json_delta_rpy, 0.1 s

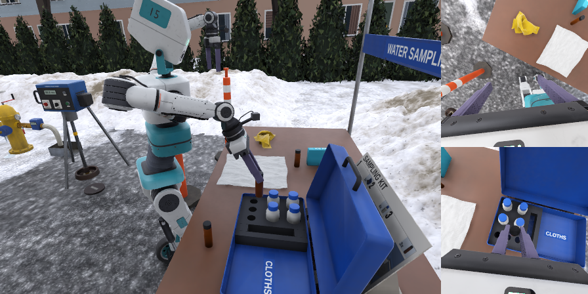R 234 -550 201, 39 -22 -89, -48 -88 0, 27. L 386 213 465, 0 0 -100, 0 -100 0, 128. Base. Camera -165 -1213 667, 34 85 -42, 92 -39 -5

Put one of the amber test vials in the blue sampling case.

{"right": {"position": {"x": -8.7, "y": -2.7, "z": -6.0}, "rotation": {"roll": 0.0, "pitch": 0.0, "yaw": 0.7}, "grip": 0.18}}
